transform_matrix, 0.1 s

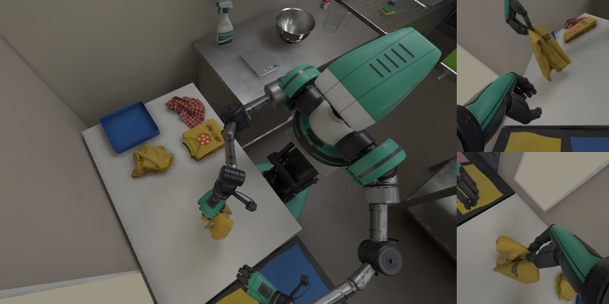R 574 22 1085, -14 -2 -99, 97 18 -14, 0, tips 16 37 125, 20 52 126, 8 50 126, -12 47 122, -28 49 109. L 581 266 973, 12 -32 -94, -33 88 -34, 33, tips 15 -23 124, 21 -71 125, 4 -71 125, -12 -72 122, -27 -73 109. Base. Camera 658 155 1916, -28 -34 -90, -83 55 5
right matrix: -0.180 0.974 -0.137 0.574 0.984 0.178 -0.025 0.022 0.000 -0.139 -0.990 1.085; gripper: 0.000; thumb: 0.016 0.037 0.125; index: 0.020 0.052 0.126; middle: 0.008 0.050 0.126; ring: -0.012 0.047 0.122; little: -0.028 0.049 0.109
left matrix: -0.936 -0.330 0.122 0.581 -0.352 0.879 -0.321 0.266 -0.001 -0.343 -0.939 0.973; gripper: 0.033; thumb: 0.015 -0.023 0.124; index: 0.021 -0.071 0.125; middle: 0.004 -0.071 0.125; ring: -0.012 -0.072 0.122; little: -0.027 -0.073 0.109
base: 0.000 0.000 0.000

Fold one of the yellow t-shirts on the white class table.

right matrix: -0.180 0.974 -0.137 0.575 0.984 0.179 -0.025 0.022 0.001 -0.140 -0.990 1.085; thumb: 0.019 0.074 0.107; index: 0.019 0.032 0.117; middle: 0.005 0.040 0.121; ring: -0.012 0.047 0.121; little: -0.027 0.049 0.109
left little: -0.027 -0.074 0.109
base: -0.002 0.000 0.000
